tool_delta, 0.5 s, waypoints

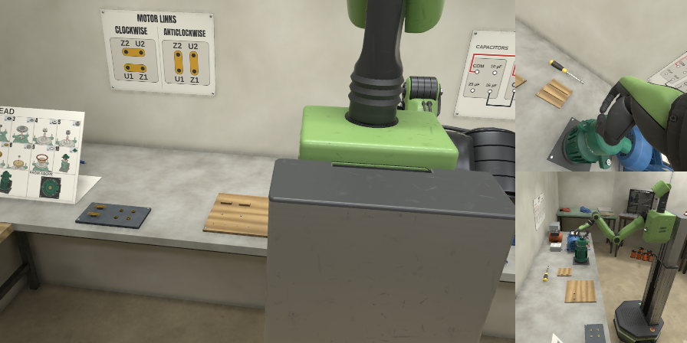R 386 503 1126, 0 100 0, 15 0 99, 31, tips 17 38 107, 18 57 109, 4 110 118, -15 107 112. Base. Camera 767, 1 46 89, 100 -2 0

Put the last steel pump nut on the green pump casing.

R504503515500501500486t500503497i501494497m500502500r500502500 B500500500
